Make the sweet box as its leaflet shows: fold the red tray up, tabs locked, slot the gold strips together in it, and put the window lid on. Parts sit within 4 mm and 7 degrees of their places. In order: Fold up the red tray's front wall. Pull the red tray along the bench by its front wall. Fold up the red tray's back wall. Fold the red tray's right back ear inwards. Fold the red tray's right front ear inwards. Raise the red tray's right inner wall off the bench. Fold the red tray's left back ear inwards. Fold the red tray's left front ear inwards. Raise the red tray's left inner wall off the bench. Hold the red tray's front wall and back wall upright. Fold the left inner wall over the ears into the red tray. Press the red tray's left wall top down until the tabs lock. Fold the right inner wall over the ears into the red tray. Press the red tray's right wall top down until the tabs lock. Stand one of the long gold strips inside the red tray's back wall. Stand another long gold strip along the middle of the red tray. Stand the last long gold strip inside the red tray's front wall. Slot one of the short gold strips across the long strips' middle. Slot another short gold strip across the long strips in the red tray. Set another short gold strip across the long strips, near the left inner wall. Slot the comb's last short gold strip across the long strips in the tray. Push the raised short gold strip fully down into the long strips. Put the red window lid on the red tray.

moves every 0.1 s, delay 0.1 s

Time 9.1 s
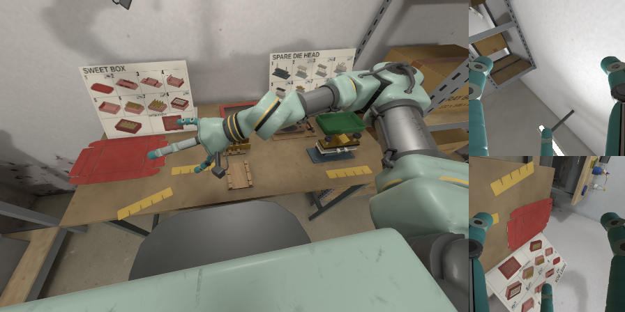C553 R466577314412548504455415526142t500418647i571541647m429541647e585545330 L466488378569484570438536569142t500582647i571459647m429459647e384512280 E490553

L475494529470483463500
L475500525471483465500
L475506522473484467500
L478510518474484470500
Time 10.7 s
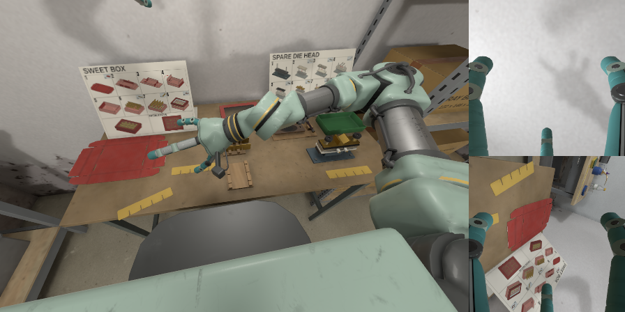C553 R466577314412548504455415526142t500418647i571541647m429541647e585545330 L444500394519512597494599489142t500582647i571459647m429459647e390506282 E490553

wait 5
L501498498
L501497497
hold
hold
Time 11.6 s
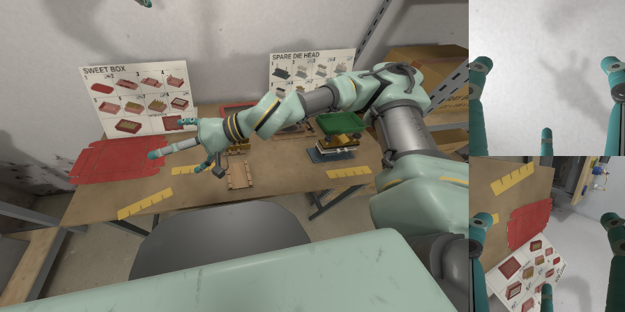C553 R466577314412548504455415526142t500418647i571541647m429541647e585545330 L445500394519512597494599489142t500582647i571459647m429459647e390506282 E490553

hold
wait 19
R523505505500500488500t500507500i494496500m506496500e513470493 L501516484493500505500t500495500i496503500m504503500
R545511513499500476500t500512500i490494500m510494500e521440484 L502534470486501511500
R564514520499500466500t500511500i490494500m510494500e525421476 L502548457480502516500t500496500i496502500m504502500
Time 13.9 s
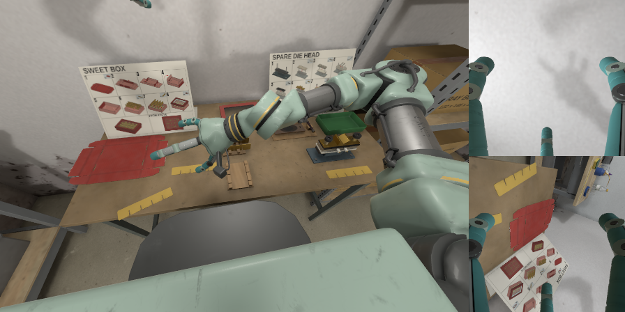C553 R471579315417556504446420526133t500425647i565537647m435537647e588539328 L445504390518518597490598483139t500578647i568461647m432461647e389504279 E490553

R570515521499500463500t500509499i491495499m509495499e520428474 L503553453477504517500t500497500i496502500m504502500
R571515521498500462500t500506500i491495500m509495500e512443477 L501554453476505517500t500497500i496502500m504502500
R570516521498500461500t500505500i490495500m510495500 L501556454476506517500t500497500i496502500m504502500
R570517522498499461500t500506500i490494500m510494500 L501556455476506516500t500497500i496502500m504502500
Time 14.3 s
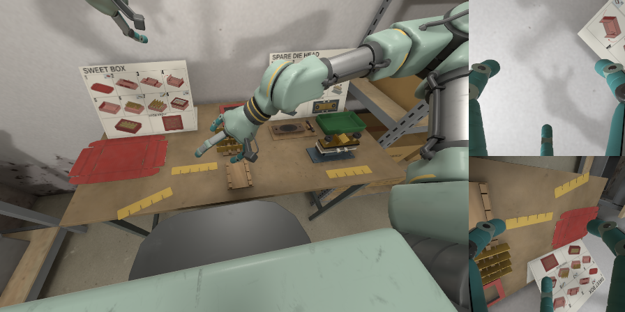C553 R491585322442581503422443527111t500434647i555531647m445531647e593521322 L445520378517542589473589463131t500574647i563464647m437464647e387500275 E490553

R570518522498499461500t500507500i490494500m510494500 L501556455476507516500t500497500i497502500m504502500
R570519522498499461500t500508500i490494500m510494500 L501555455476508515500t500497500i497502500m503502500
R567517520498500462500t500508500i490494498m510494498 L502554454476509515500t500497500i497502500m503502500
R549512514499500472500t500508500i490494494m510494494 L502554454476509514500t500497500i496502500m504502500
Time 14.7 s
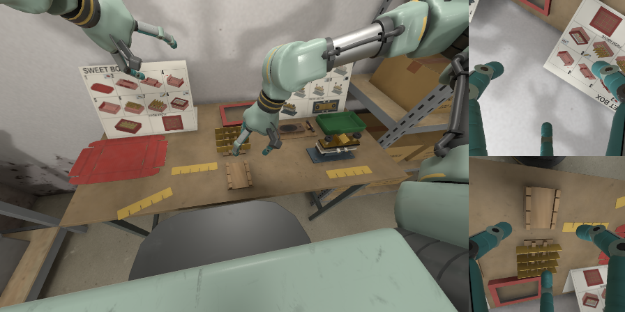C553 R515592329480598501406481527087t500443647i542524647m458524647e593511318 L445539363514566574455571445122t500570647i559466647m441466647e386498271 E490553

R527506507499500483500t500508500i490494490m510494490 L502554455476510513500t500497500
Rt500508500i489494488m511494488 L502555455476511512500t500497500i496502500m504502500e506501509
Rt500512494i490495491m510495491 L502556455475511512500t500497500i496502500m504502500
Rt500512491i491495496m509495496 L502556455475511511500t500496500i496502500m504502500
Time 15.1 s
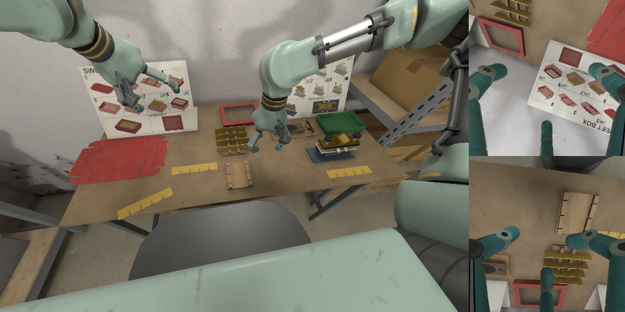C553 R525594332500600500404500527054t500456645i527516634m473515634e588507318 L446561346510586549438544435111t500566647i554469647m446469647e387498272 E490553

R501499499t500511488i498499499m502499499 L502556455475512510500t500496500i496502500m504502500
Rt500512491i497498500m503498500 L502556455475512509500t500496500i496502500m504502500
Rt500509495 L501556456475513508500t500497500i496502500m504502500
Rt500507498 L501556456475513507500t500497500i496503500m504503500
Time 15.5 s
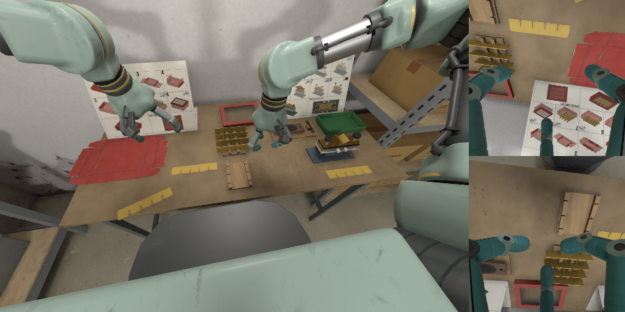C553 R525594332500600500404500527037t500471633i522513633m478513633e588507318 L446580331504597523426518435101t500561647i550471647m451471647e389501278 E490553

Rt500499502i497498499m503498499 L501553458476512506500t500496500i496503500m504503500
Rt500501500i489494494m511494494 L501538469483509504500t500496500i496503500m504503500
Ri499500500m501500500 L501520482t500496500i496502500m504502500
Rt500504498i503501501m497502501 L501506493497502501500t500496500i496502500m504502500
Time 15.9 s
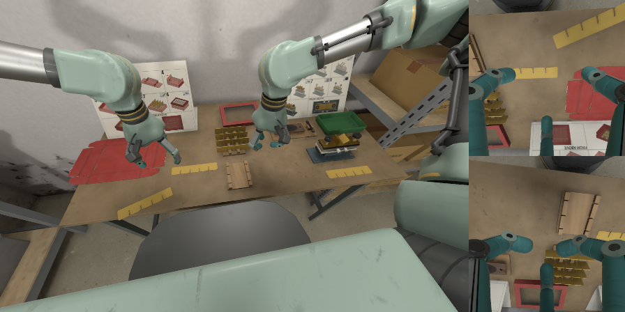C553 R525594332500600500404500527027t500473634i516509630m484509630e588507318 L446593320501600502419501442092t500557647i546474647m455474647e391507284 E490553

Rt500502499 Lt500496500i496502500m504502500
Rm497501501 Lt500496500i496502500m504502500
Ri501501501 Lt500496500i496502500m504503500
Lt500496500i496503499m504503499
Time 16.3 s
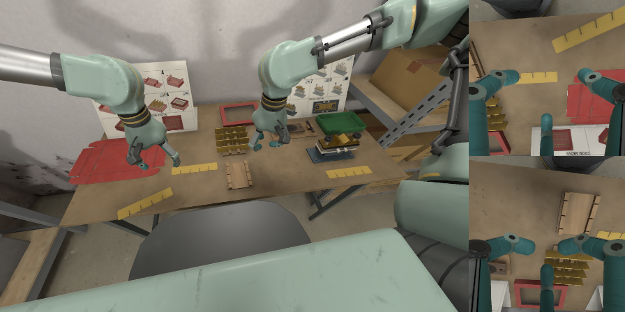C553 R525594332500600500404500527032t500475632i521512632m479512632e588507318 L446594319500600500418500443081t500552647i541476647m460477647e391507285 E490553

Lt500495500i496503498m504503497
R499500499 L500499500t500495500i496503497m504502496
Lt500495500i495503494m505502494
Lt500495497i496502494m504502494
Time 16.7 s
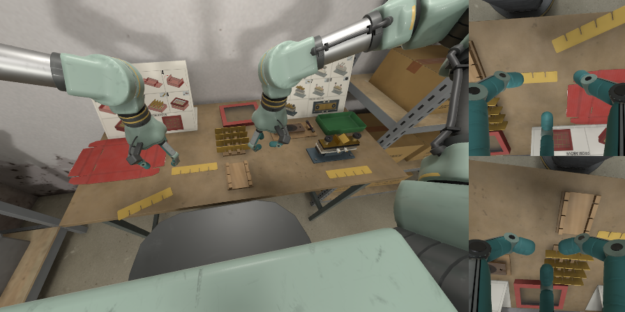C553 R525594332500600500404500527033t500475632i521512633m479512632e588507318 L446594319500600500418500443068t500546647i535480643m465480642e391507285 E490553

Lt500495495i496502494m504502494
Lt500495494i496502494m504502494
Lt500495494i496502494m504502494
Lt500494493i496502495m504502496
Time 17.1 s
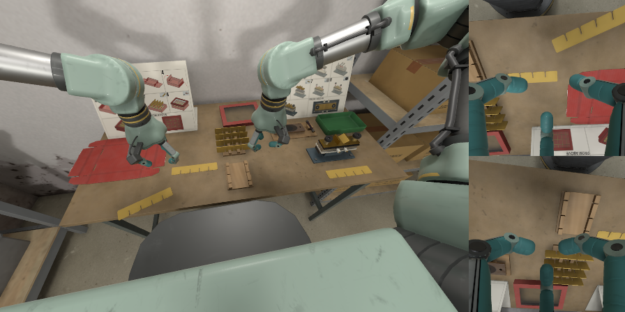C553 R525594332500600500404500527033t500475632i521512633m479512632e588507318 L446594319500600500418500443054t500539640i529483635m471483634e391507285 E490553

Li496502497m504503498
Lt500497496i496502499m504503499
Lt500497497i496502500m504503500
Lt500496497i496502500m504502500
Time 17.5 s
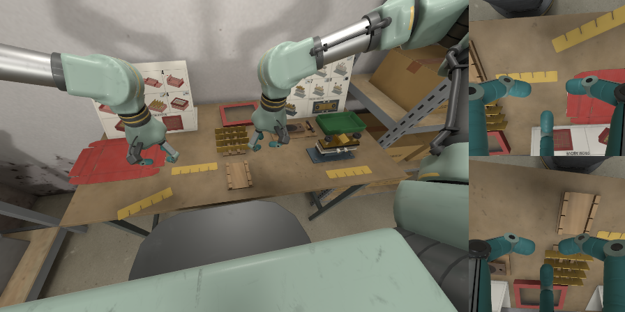C553 R525594332500600500404500527033t500475632i521512633m479512632e588507318 L446594319500600500418500443044t500533634i525486632m476486632e391507285 E490553

Lt500496498i496502500m504502500
Lt500496500i496503500m504502500
Li496503500m504502500 B500503500
Lt500496500i496502500m504502500 B501510500
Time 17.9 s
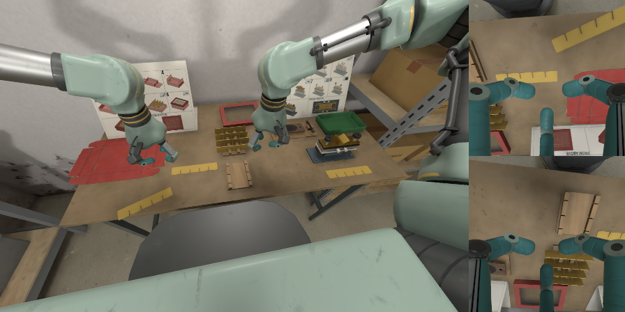C553 R524594332500600500404500527033t500475632i521512633m479512632e587507318 L446594319500600500418500443033t500528633i520489632m480489632e391507285 E490553

Lt500495500i496502500m504502500 B501520499
Lt500495500i496502500m504502500 B502529499
Lt500495500i496502500m504503500 B502538499
Lt500495500i496502500m504503500 B503547499
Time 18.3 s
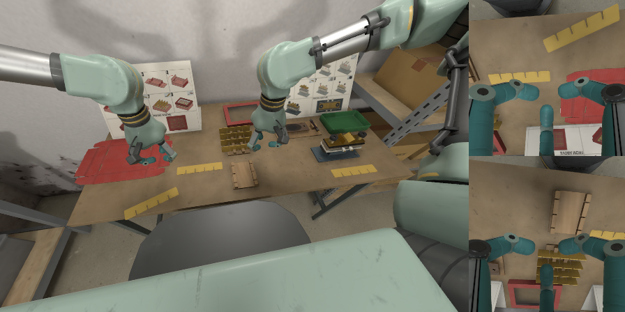C553 R524594332500600500404500527033t500475632i521512633m479512632e586507318 L445594319500600500418500443023t500523633i515491633m485491633e389508284 E490553

Lt500495500i496503500m504503500 B503555498
Lt500495500i496503500m504502500 B504561498
Lt500495500i496503500m505502500 B504565498
Lt500495500i496502500m505502500 B505569498
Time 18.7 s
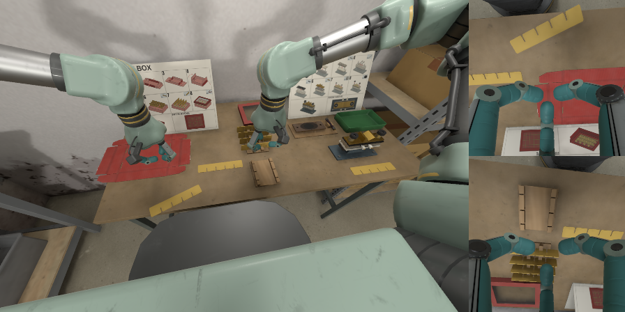C553 R524594332500600500404500527033t500475632i521512633m479512632e587507318 L446594319500600500418500443011t500516633i511494633m490494633e391508285 E490553

Lt500495500i495502500m504503500 B504572498
Lt500495500i495502500m504503500 B504573498
Lt500495500i495503500m504503500 B504572498
Lt500495500 B505571499
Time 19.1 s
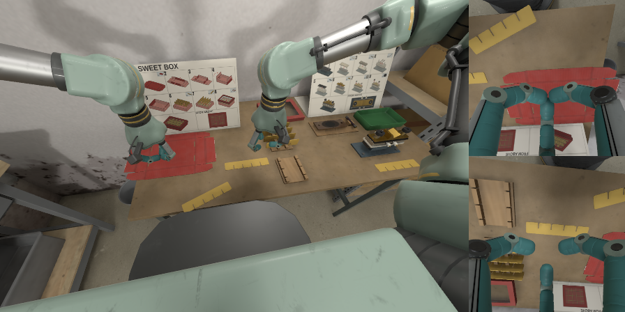C553 R525594332500600500404500527033t500475632i521512633m479512632e588507318 L446594319500600500418500443001t500510633i507496634m493497634e392507285 E490553

Lt500495500m503501499 B504568499
Lt500498498i496502497m504501497 B504564498
Lt500497497i494503496m506503496 B504558498
L502498499t500497497 B504551498
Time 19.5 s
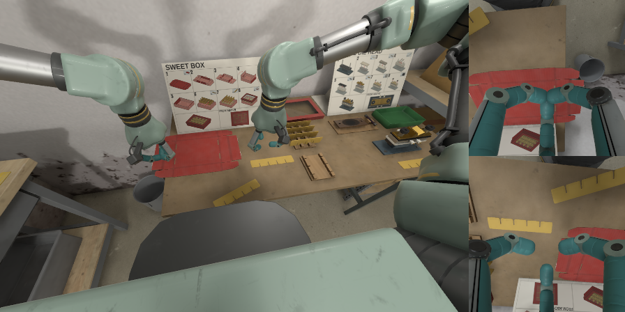C553 R525594332501600500404501527033t500475632i521512633m479512632e589507318 L446595319500600500418500443000t500509633i506497634m493497634e392507285 E490553

B503543499
B502535499
B501526500
B501516500
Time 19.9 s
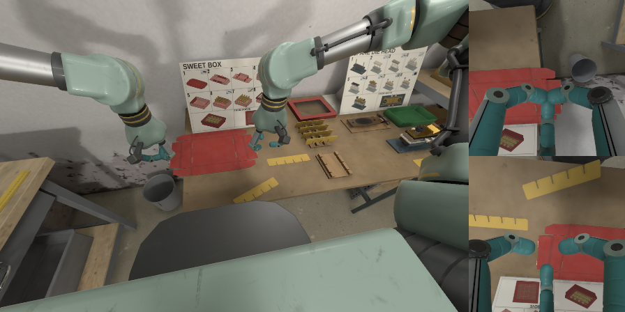C553 R525594332501600500404501527033t500475632i521512633m479512632e589507318 L447594319500600500418500443000t500508633i506497634m493498634e393507285 E490553

hold
hold
hold
hold
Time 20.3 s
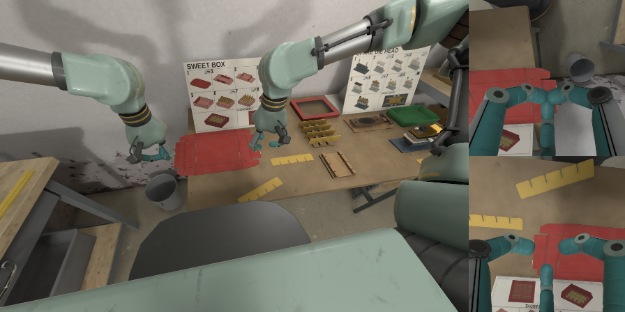C553 R525594332500600500404500527033t500475632i521512633m479512632e588507318 L446594319500600500418500443000t500508633i506497634m493498634e391507285 E490553

hold
hold
hold
hold
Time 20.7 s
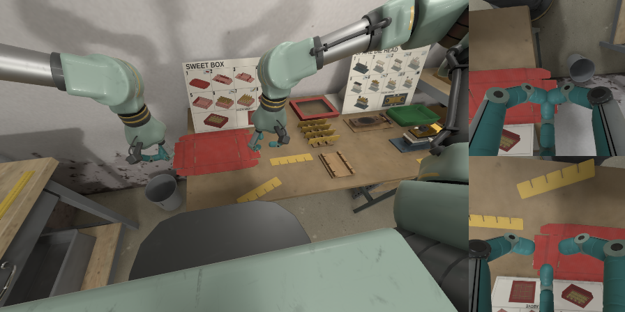C553 R525594332500600500404500527033t500475632i521512633m479512632e588507318 L446594319500600500418500443000t500508633i506497634m493498634e391507285 E490553

hold
R499501499500498500500 L503501502500502500500
R487511499502489500500 L511510516499511498500
R473523500504479500500 L522521534498521496500
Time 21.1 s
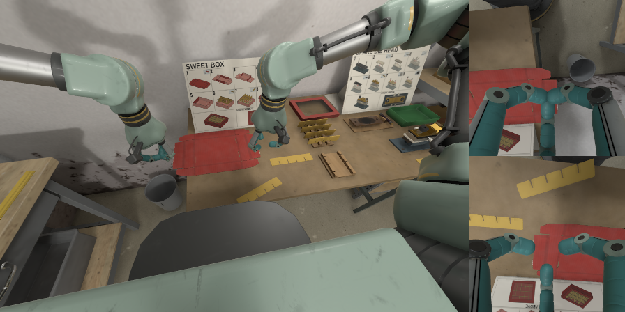C553 R524595332500600500403500524033t500475632i521512633m479512632e587508319 L447595321500600500417500445000t500508633i506497634m493498634e391508286 E490553

R461532500505470500500 L530530548497529494500
R456536501506467500500 L534535555497532493500
R456537500506466500500 L535536556498533492500t500497498i495503496m506502496
R456537499506466499500 L536535555499534492500
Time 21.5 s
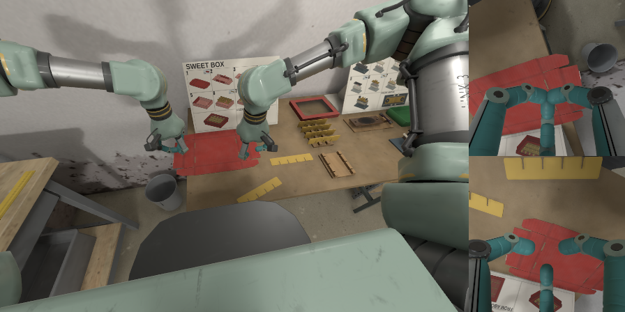C553 R511606333500600506401500490033t500475632i521512633m479512632e574517327 L457606337507600495403505475000t500508633i506497634m493498634e400523299 E490553

R457537499506466499500 L536534554500534491500
R456537499507466498500 L536534554500534491500
R459539499507468498500 L535537554501532490500
R463540499506471498500 L533539550501530491500
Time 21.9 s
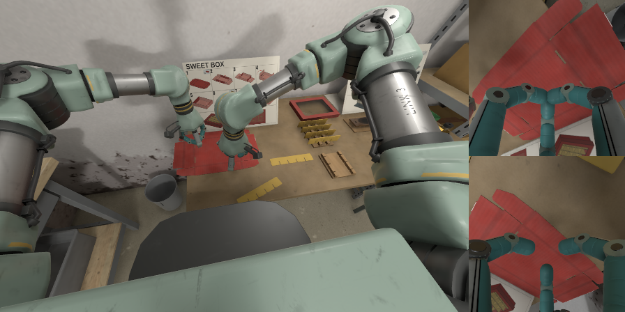C553 R497619333499599512412504454033t500475632i521512633m479512632e560528332 L469617355514599489402515512000t500509633i506497634m493498634e415542310 E490553

R474540500504479498500 L524541537502523493500
R484536499503487499500 L515539522502515496500
R494524499 L507528509
R498512498
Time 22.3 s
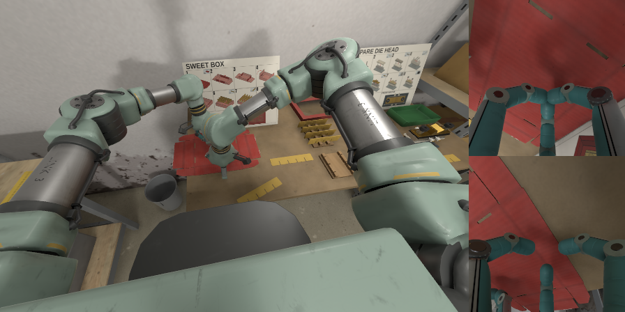C553 R490631333498599515422508438033t500475632i521512633m479512632e551539334 L475630365517598487408521533000t500509633i506497634m493498634e428556313 E490553

hold
Lm505501496
Lt500498498
hold
hold
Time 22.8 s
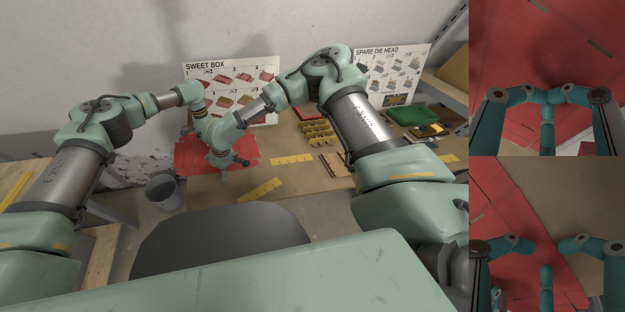C553 R490632333497599516422508438033t500475632i521512633m479512632e551540334 L475631365517598488408521533000t500509633i506497634m493498634e429557314 E490553

hold
hold
L499498498
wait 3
L500506498500500499500
L499513497
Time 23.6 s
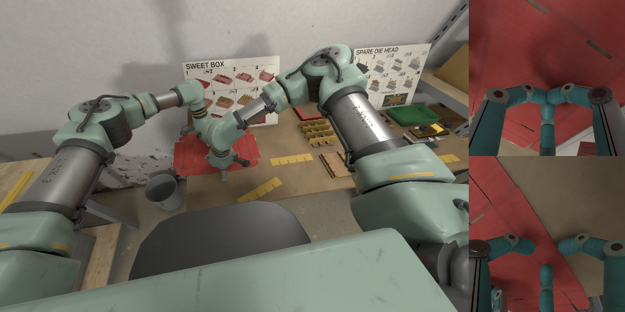C553 R490632333497599516422508438033t500475632i521512633m479512632e552540334 L475631365517598488408521533000t500509633i506497634m493498634e428557314 E490553

L499516497
L499514498
L500509499
L501508498t500495497i491505494m509504494e508505501
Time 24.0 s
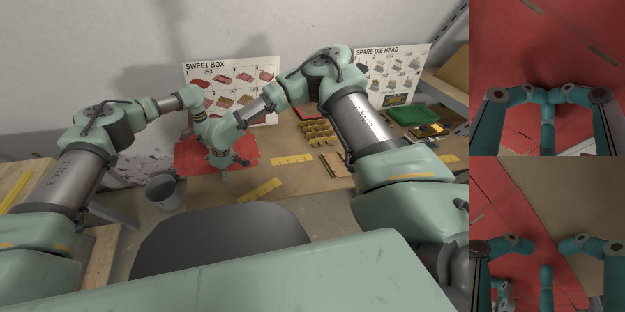C553 R490632333497599516422508438033t500475632i521512633m479512632e552540334 L475636365518598488408521533000t500508632i506497633m494497633e429561313 E490553

Lt500488492i483510485m518509485
L501507498499500500500t500482486i476514474m525514475
Lt500482486i475514474m525514475
hold
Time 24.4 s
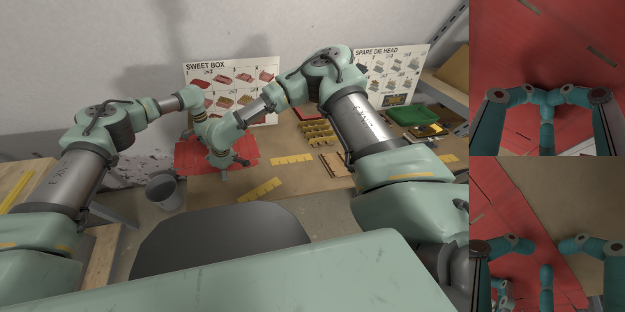C553 R489632334497599516422508438033t500475632i521512633m479512632e551540335 L474636366518598488408521533000t500507631i505497632m495498632e429560314 E490553

hold
R499505500 L502509497
R498510500 L502512497
R498511502499500500500
R498508504 Li476514475
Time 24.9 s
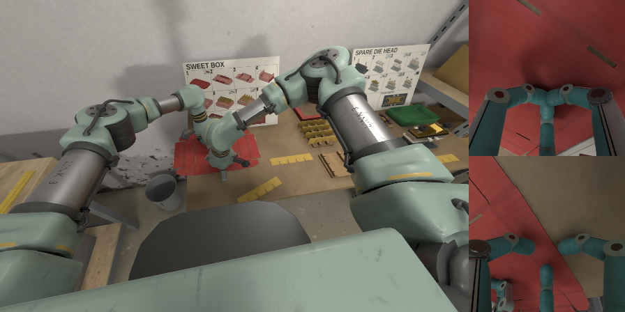C553 R489634334498599516422508438033t500475632i521512633m479512632e551542336 L474636366518598488408521533000t500507631i505497632m495497632e429560315 E490553

R498504509 Lt500483486m524513475
R498502512 Lt500484486i477514475m523513475
R498500514
R499500514 Li478514475m522513475
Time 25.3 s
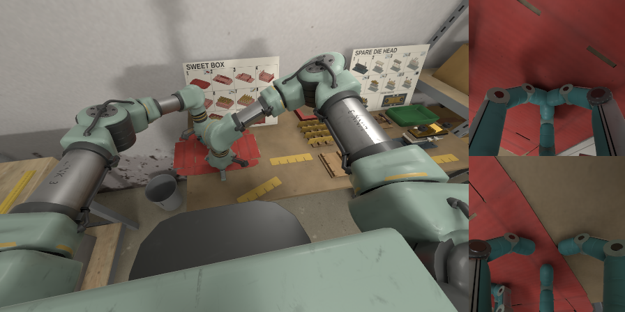C553 R488636337497599515422508437033t500475632i521512632m479512632e551544336 L474636367518598489408520533000t500507631i505497632m495497632e430560315 E490553

R500498511 Lt500485486
R500497508 Li479514476m521513476
R500496506i494497499 Li480513476m520513476
R500496505i492496498 Lt500486487i480513476
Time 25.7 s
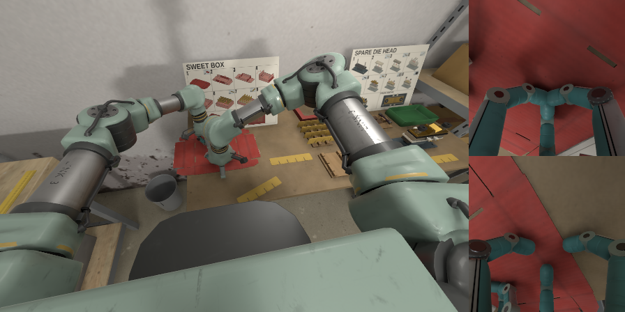C553 R488635339497599514422507437037t500475632i527516634m479512632e551543336 L474636367517598489408520533000t500507631i505498631m495498631e430560315 E490553

R500495504i491495497 Lm519513477
R500493504i489494496 Lt500490490i484511482m516510482
R500491504i488493495 Lt500493494i489508488m511508488
R500490505i487493494 Lt500497497i494506493m506505493
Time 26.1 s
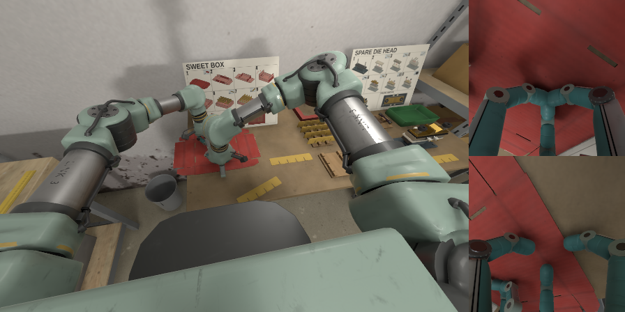C553 R488634339498599514422507437037t500475632i527515635m479512632e551542336 L474636367517598489408520533000t500508630i505498630m495498630e430560315 E490553

R499490505503500500500i486493493 Lt500501501i500503499m501502499
R499489506504500501500i486492493 Lt500503502i502501501m498501501
R498489507i485492492
R498489508i484492491 Li501502500m499501500
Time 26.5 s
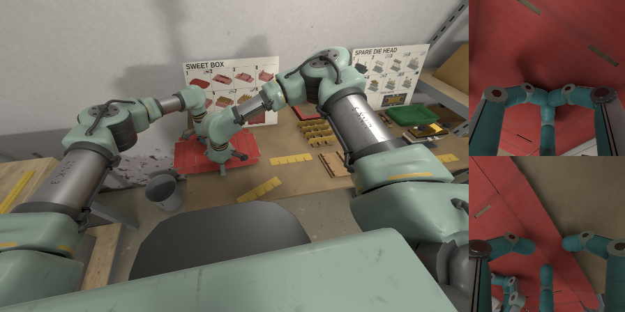C553 R488631340497599516422508437036t500475632i526514635m479512632e551540336 L475636367517598489408519533000t500509629i507498631m493498631e430560315 E490553

R498490510i484493491 Lt500499500i495504496m505503497
R498491509i484493491 Lt500491495i486509488m514508488
R501494499i485494492 Lt500485490i478513478m522512479
R506499486i487496495 Lt500484489i478513478m522512479
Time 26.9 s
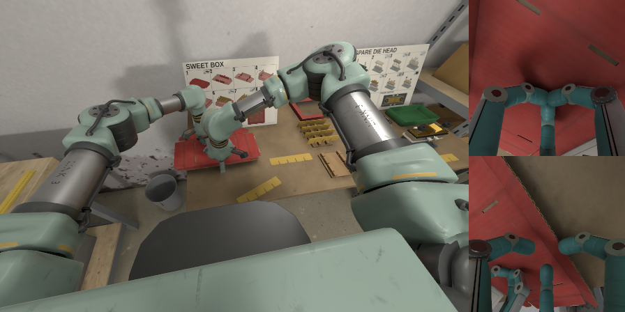C553 R487628342497598517422508437029t500475632i517509629m479512632e552538336 L474636367516598489408519533000t500508629i506498630m494498630e430560315 E490553

R519504477i503502503 Lt500484489
R531507479i510505506 Li477513478
R535511489i510505506 Lt500484488m522513478
R530513497i507503503 Lt500484488m523513478
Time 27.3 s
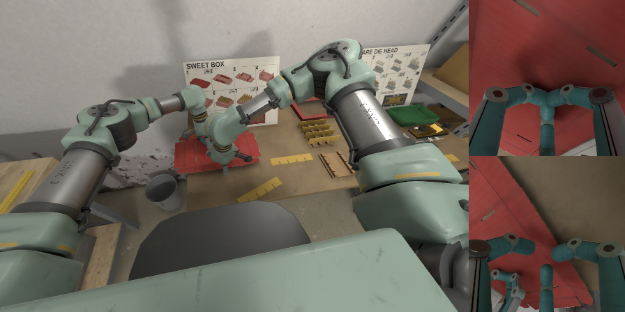C553 R494630335497598518422509438029t500475632i516510630m479512632e558538335 L475636367517598489408520533000t500507630i506498631m495498631e430560315 E490553

R518510502 Lt500485489i479512480m521512480
Lt500489492i483510485m517509485
R502501501
Lt500485487i478513477m522511477
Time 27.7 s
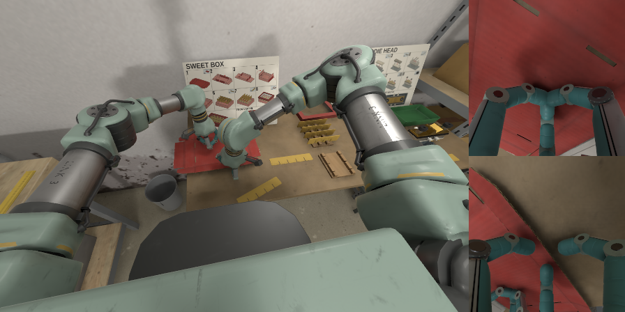C553 R500633336496598518422509438033t500475632i521512632m479512632e562540335 L474636367517598489408520533000t500507630i506498631m495498631e430560314 E490553

Lt500488490i482511482m518509482
Lt500492494i487509488m514506488
R501502502 Lt500496497i492506493m509503493
R502506505499498499500 Lt500501500i497503498m504500498
R502508510 Lt500502501i500502500m501499500
R500506512499498500500 Lt500502501
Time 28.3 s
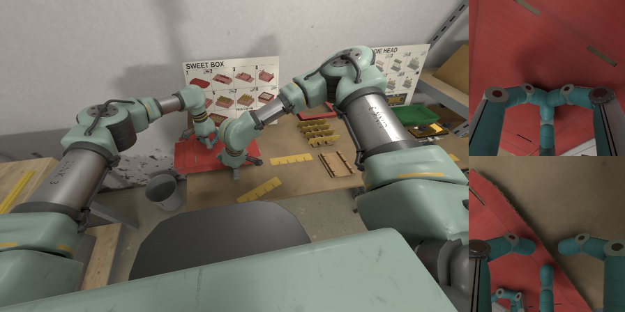C553 R500634336497598518423509437033t500475632i521512632m479512632e562541335 L474636367517598489408520533000t500508630i506497631m495497631e430560315 E490553

R499501512
R498496510501499500500 Lt500495497i490507492m510505492
R498491508503500500500 Lt500488492i482512482m518510483
R498488507505500501500 Lt500484488i477514476m522513477
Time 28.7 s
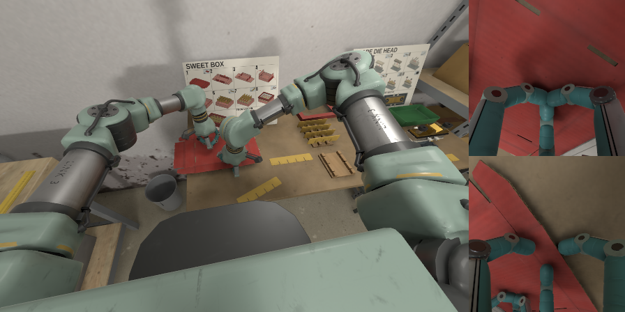C553 R500635340497598517424508436033t500475632i522512632m479512632e563542335 L474636367516598489408519533000t500508629i507497631m495497630e430560315 E490553

R498487507507500501500i498499500 Li477513477m522512478
R498487509509500502500 Lt500484488i477513478
R498487511510500502500 Lm522513478
R497486514512500502500i496498499 Lt500484488i476513478m523513478
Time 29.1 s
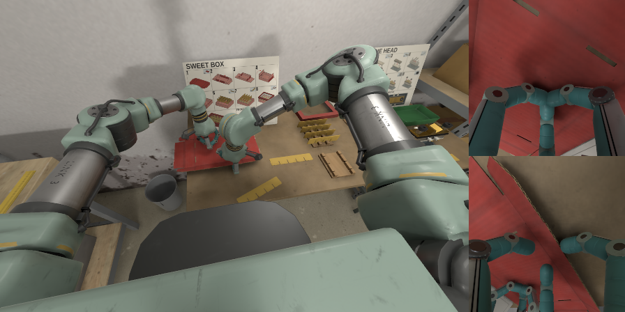C553 R499631343495597524424512437035t500475632i524513633m479512632e563539335 L474636367517598489408519533000t500507630i506498631m495497630e430560315 E490553

R497487516513500502500i495498499 Lt500483488
R497489518514500502500 Lt500484488
R497493518513500502500i494498498 Lt500487490i480511482m519510482
R497496519513500502500i494498498 Lt500485487i477513476m522512477
